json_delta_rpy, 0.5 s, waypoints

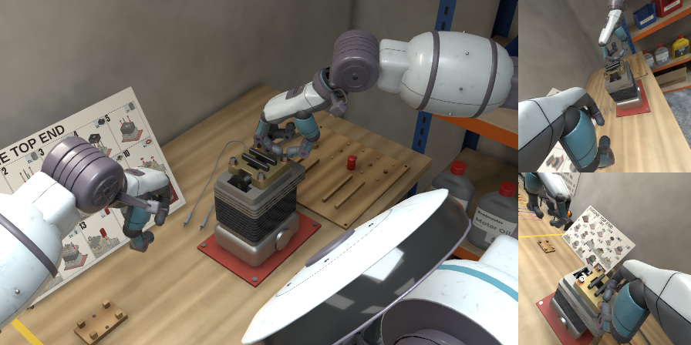R 600 -360 1048, 0 0 -100, 91 42 0, 0, tips 25 46 133, 28 72 136, 9 54 84. L 617 -43 1047, 1 0 -100, -49 87 0, 12, tips 24 -35 134, 26 -81 136, 9 -54 93. Base. Camera -30 322 1786, 55 -53 -65, -70 -71 -1

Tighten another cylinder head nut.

{"right": {"position": {"x": -0.8, "y": 0.2, "z": -0.4}, "rotation": {"roll": 0.0, "pitch": 0.0, "yaw": 0.1}, "thumb": {"thumb_x": 2.0, "thumb_y": 16.9, "thumb_z": -10.0}, "index": {"index_x": 1.5, "index_y": -17.5, "index_z": -10.6}, "middle": {"middle_x": 0.0, "middle_y": 1.2, "middle_z": -5.0}}, "left": {"position": {"x": -0.3, "y": -0.4, "z": -0.1}, "thumb": {"thumb_x": 0.1, "thumb_y": 0.7, "thumb_z": 0.1}, "index": {"index_x": 0.0, "index_y": 0.0, "index_z": -0.1}, "middle": {"middle_x": 0.0, "middle_y": 0.0, "middle_z": 0.1}}, "base": {"forward": 0.1, "left": 0.0, "turn_left": 0.0}}
